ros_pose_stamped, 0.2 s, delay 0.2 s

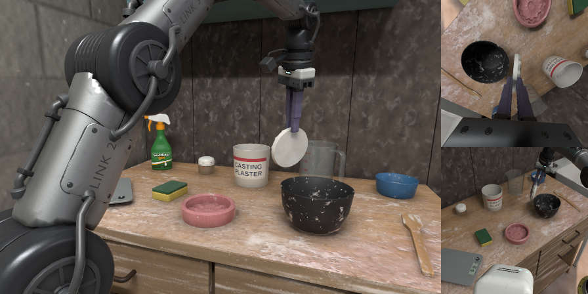R 553 -140 1078, 23 4 -97, 69 70 19, 8. Camera -139 -206 1161, 92 33 -20, 34 -94 0
pose: {position: {x: 0.5531, y: -0.1401, z: 1.0779}, orientation: {x: 0.385, y: 0.916, z: 0.063, w: 0.097}}
gripper: {position: 0.0082}

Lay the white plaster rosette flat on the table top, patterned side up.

pose: {position: {x: 0.5842, y: -0.0934, z: 1.0807}, orientation: {x: 0.499, y: 0.847, z: 0.119, w: 0.137}}
gripper: {position: 0.0002}
